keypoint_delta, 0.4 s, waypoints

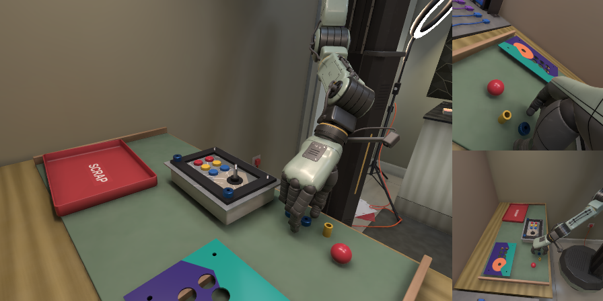R 176 338 421, 0 100 0, -76 0 -65, 30, tips 19 24 148, 19 93 150, 8 53 88, -14 49 78. Base. Camera 1166, 1 41 91, 100 -3 0

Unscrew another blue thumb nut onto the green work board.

R472423501504501486496501515t500500500i501496500m500500502r500500501 B500500500
